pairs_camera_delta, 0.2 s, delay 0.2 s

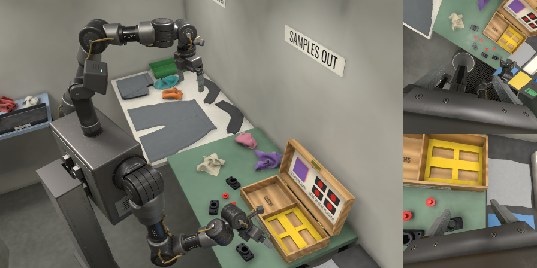R 240 422 1457, 59 57 57, 54 25 -80, 92. L -40 -195 1392, 9 78 61, 64 42 -64, 110. Base. Camera 1376, -9 -78 -61

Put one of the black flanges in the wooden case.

R: position x=-12 y=+8 z=+12 rotation rx=+1.0 ry=-2.2 rz=+3.6 grip=-10 | L: position x=+0 y=+0 z=+0 | base forward=+0 left=+0 turn_left=+0.0
